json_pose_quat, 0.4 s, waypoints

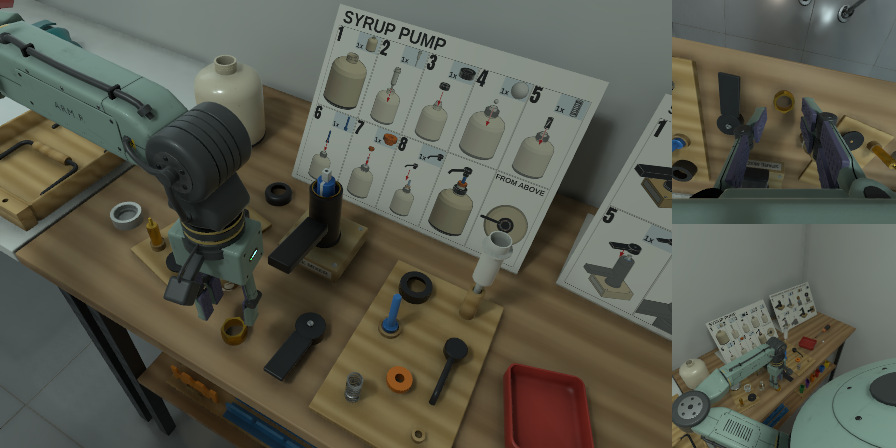R 583 -135 70, 0 0 -100, -33 95 0, 44. Camera 384 -428 589, 56 39 -73, 62 -78 5
{"arm": {"position": [0.583, -0.135, 0.070], "rotation": [0.001, 0.165, -0.986, -0.001], "gripper": 0.044}}

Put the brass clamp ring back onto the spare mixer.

{"arm": {"position": [0.582, -0.135, 0.030], "rotation": [0.003, 0.158, -0.987, 0.001]}}
